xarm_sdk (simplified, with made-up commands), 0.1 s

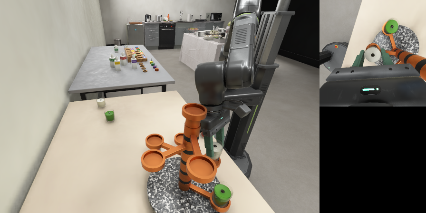R 390 516 136, -14 22 -97, 85 53 0, 48. Camera 628 842 502, -16 -84 -51, -98 18 0
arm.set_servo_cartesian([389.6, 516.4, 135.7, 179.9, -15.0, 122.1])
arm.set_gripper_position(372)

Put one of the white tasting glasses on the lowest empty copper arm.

arm.set_servo_cartesian([389.4, 516.4, 123.2, 180.0, -15.0, 122.1])
arm.set_gripper_position(273)
